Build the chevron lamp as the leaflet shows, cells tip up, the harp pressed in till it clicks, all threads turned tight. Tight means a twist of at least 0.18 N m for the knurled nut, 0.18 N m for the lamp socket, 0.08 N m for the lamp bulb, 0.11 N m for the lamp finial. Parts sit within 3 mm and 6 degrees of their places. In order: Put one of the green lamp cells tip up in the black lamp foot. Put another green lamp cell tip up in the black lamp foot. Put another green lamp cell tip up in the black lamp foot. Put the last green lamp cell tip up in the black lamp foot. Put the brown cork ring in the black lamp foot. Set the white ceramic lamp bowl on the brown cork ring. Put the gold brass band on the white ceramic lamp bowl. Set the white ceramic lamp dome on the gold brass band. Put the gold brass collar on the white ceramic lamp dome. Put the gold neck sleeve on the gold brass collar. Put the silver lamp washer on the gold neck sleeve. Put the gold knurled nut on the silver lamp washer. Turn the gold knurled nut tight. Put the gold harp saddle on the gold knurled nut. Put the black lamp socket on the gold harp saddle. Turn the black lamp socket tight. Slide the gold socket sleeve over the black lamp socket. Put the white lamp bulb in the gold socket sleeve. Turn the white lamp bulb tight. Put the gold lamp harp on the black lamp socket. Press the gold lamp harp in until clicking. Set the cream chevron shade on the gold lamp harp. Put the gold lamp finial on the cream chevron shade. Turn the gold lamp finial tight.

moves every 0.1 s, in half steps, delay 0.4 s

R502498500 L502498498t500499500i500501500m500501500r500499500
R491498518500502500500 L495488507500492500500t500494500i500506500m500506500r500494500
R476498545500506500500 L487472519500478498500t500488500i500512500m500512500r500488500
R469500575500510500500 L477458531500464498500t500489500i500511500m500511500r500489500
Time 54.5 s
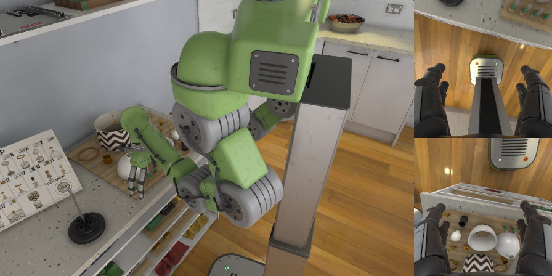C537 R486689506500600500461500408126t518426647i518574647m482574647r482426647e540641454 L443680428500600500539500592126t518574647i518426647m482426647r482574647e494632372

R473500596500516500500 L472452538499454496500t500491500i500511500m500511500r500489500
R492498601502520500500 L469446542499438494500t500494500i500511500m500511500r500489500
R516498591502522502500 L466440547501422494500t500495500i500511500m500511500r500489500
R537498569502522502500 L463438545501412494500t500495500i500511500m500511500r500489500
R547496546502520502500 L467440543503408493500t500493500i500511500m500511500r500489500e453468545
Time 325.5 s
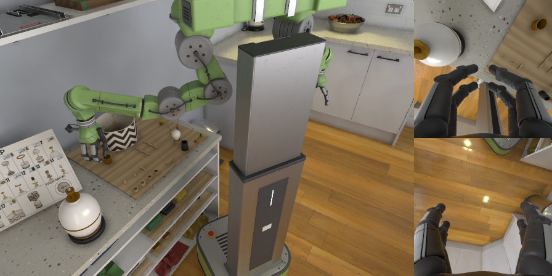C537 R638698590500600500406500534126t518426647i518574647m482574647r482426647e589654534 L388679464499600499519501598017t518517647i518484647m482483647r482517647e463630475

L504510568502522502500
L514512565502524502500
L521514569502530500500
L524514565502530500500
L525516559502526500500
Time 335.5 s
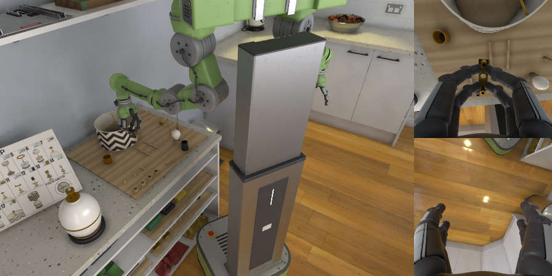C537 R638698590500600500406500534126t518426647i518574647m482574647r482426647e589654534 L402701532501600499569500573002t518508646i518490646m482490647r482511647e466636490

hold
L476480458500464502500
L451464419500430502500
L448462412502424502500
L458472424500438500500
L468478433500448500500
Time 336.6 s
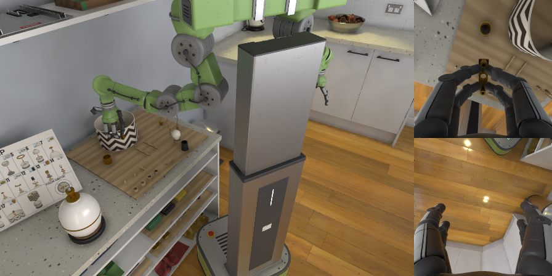C537 R638698590500600500406500534126t518426647i518574647m482574647r482426647e589654534 L389692509500600501510499600002t518509646i518490646m482490646r482511647e463635485

L480478424498452498500
L479474406498442500500
L480470388500434500500
L483468373500432500500
L486468364500432498500
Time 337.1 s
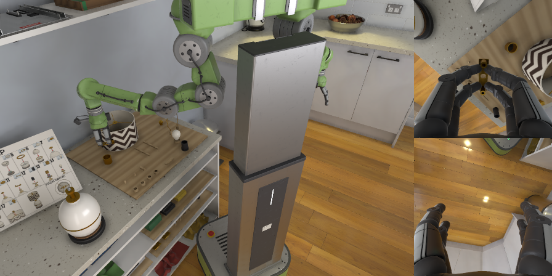C537 R638698590500600500406500534126t518426647i518574647m482574647r482426647e589654534 L383686489500600501462499593002t518508646i518490646m482490646r482511647e459633480

L485470362498434498500
L484470367498440500500
L485472373498446500500
L486478391498458500500
L488484411498468500500
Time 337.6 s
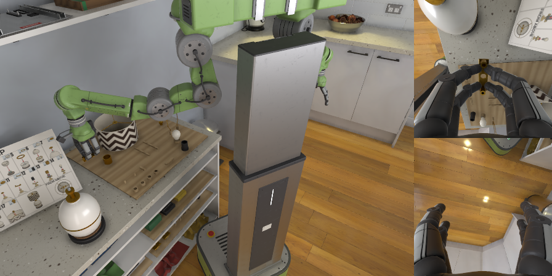C537 R638698590500600500406500534126t518426647i518574647m482574647r482426647e589654534 L378678457500600501416500554002t518509646i518490646m482490647r482511647e452630470

L491492426498476500500
L491498437498480500500
L493508450500484500500
L494514465498490502500
L499512482498496502500
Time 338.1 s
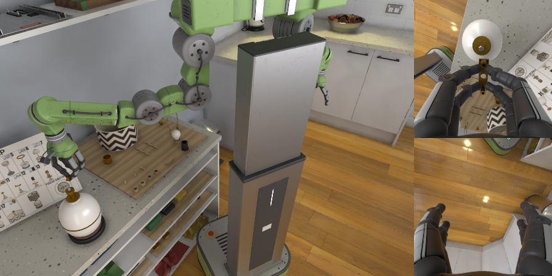C537 R638698590500600500406500534126t518426647i518574647m482574647r482426647e589654534 L375673430500600501402500520002t518509646i518490646m482490647r482511647e444625459

L501504494
hold
hold
hold
hold
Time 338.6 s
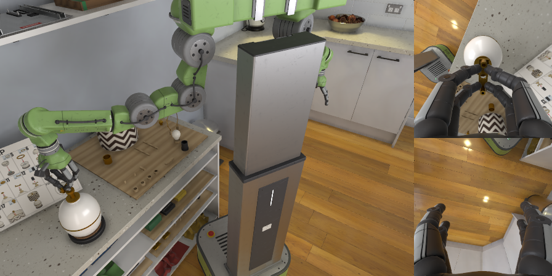C537 R638698590500600500406500534126t518426647i518574647m482574647r482426647e589654534 L373676422500600501401500512002t518509646i518490646m482490647r482511647e442625455

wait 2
L502500500499498496500
L502502500501498494500
L502508500
L502514500
L502514500
